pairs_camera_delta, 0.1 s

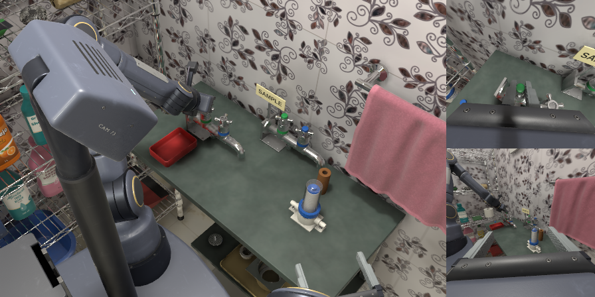R 203 222 910, -17 -69 70, 98 -17 7, 110. L -55 -143 1425, 29 -7 95, 92 29 -26, 17. Base. Camera 1123, 0 -66 -75

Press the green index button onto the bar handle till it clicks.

R: position x=+0 y=+0 z=+0 | L: position x=+0 y=+6 z=+6 grip=-17 | base forward=+0 left=+0 turn_left=+0.0
